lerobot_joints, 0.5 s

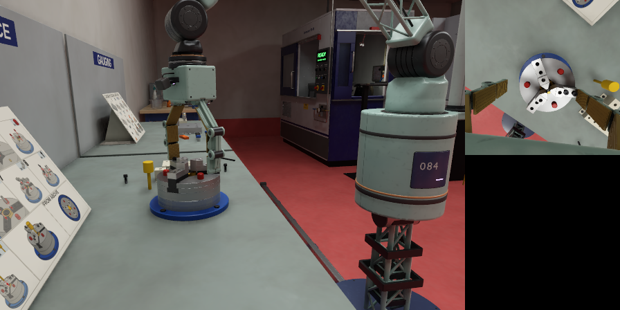R joints 77 44 105 0 31 -17, 203 -741 109, 0 0 -100, -86 -50 0, 176. Torso joints 219. Camera 976 -757 307, -96 15 -22, 16 99 -1
{"j1.pos": 76.9, "j2.pos": 43.6, "j3.pos": 105.4, "j4.pos": 0.4, "j5.pos": 31.0, "j6.pos": -17.5, "grip.pos": 100, "t1.pos": 219.1}

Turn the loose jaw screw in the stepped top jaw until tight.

{"j1.pos": 76.2, "j2.pos": 43.7, "j3.pos": 105.3, "j4.pos": 0.2, "j5.pos": 31.1, "j6.pos": -16.6, "grip.pos": 100, "t1.pos": 219.1}
